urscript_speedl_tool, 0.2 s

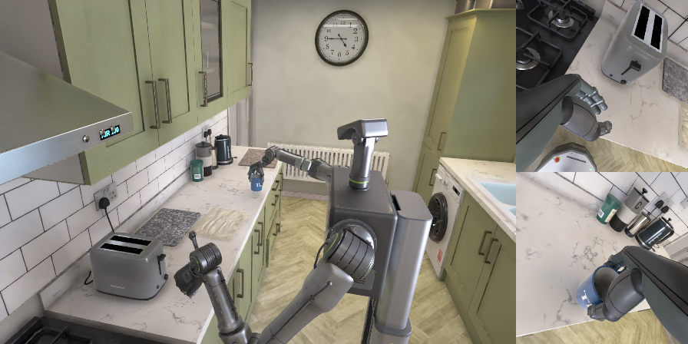R 4 818 1900, 0 100 -1, -75 1 66, 70, tips 18 10 148, 25 98 149, 5 98 149, -15 92 144, -33 94 130. L -209 772 933, 17 61 77, 82 -53 24, 25, tips 18 -35 148, 25 -77 149, 5 -77 149, -15 -77 144, -33 -80 130. Camera 1828, 1 37 93, 100 -2 0

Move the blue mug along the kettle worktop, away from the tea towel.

speedl(in_tool([-0.114, 0.083, 0.002, 0.00, 0.01, 0.71]), a=5) # right
rq_move(132) # right
set_thumb([0.000, 0.000, 0.000]) # right
set_index([0.000, 0.000, 0.000]) # right
set_middle([0.000, 0.000, 0.000]) # right
set_ring([0.000, 0.000, 0.000]) # right
set_little([0.000, 0.000, 0.000]) # right
speedl(in_tool([0.000, 0.000, 0.000, 0.00, 0.00, 0.00]), a=5) # left
rq_move(200) # left
set_thumb([0.000, 0.000, 0.000]) # left
set_index([0.000, 0.000, 0.000]) # left
set_middle([0.000, 0.000, 0.000]) # left
set_ring([0.000, 0.000, 0.000]) # left
set_little([0.000, 0.000, 0.000]) # left
